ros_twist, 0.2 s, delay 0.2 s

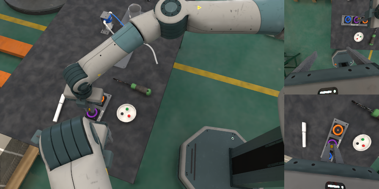R 782 -30 75, 9 0 -100, -100 -3 -9, 13. L 632 202 289, 0 0 -100, 0 -100 0, 128. Camera 517 251 846, 7 -44 -89, -99 -15 0

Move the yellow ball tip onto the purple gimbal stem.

right_twist: {linear: {x: 0.000, y: -0.002, z: -0.005}, angular: {x: 0.00, y: 0.01, z: 0.64}}
right_gripper: {position: 0.000}
left_twist: {linear: {x: 0.000, y: 0.000, z: 0.000}, angular: {x: 0.00, y: 0.00, z: 0.00}}
left_gripper: {position: 0.128}
